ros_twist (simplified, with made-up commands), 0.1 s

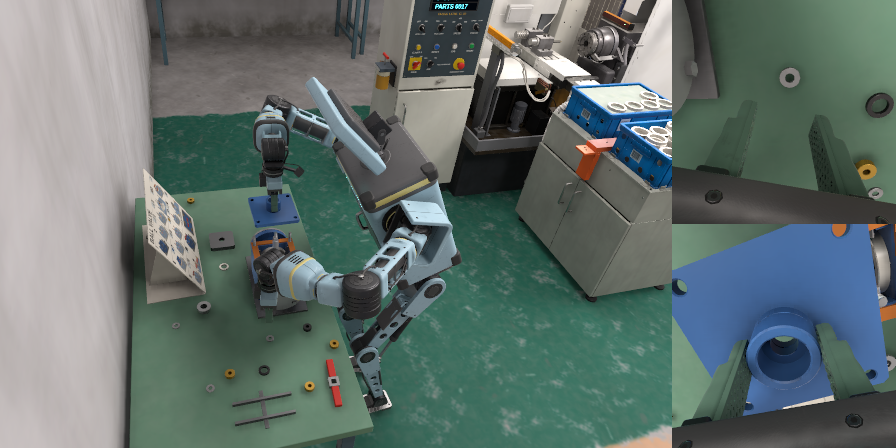R 414 -68 293, -1 -1 -100, 9 100 -1, 49. L 486 252 118, 0 -1 -100, 24 97 0, 42. Base. Camera 676 1317 1357, -26 -73 -63, -96 27 8

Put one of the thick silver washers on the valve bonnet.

right_twist: {linear: {x: 0.027, y: 0.220, z: 0.055}, angular: {x: 0.03, y: -0.03, z: -0.04}}
right_gripper: {position: 0.039}
left_twist: {linear: {x: 0.002, y: 0.011, z: -0.195}, angular: {x: 0.02, y: 0.01, z: -0.09}}
left_gripper: {position: 0.042}
cmd_vel: {linear: {x: 0.000, y: 0.000}, angular: {z: 0.00}}
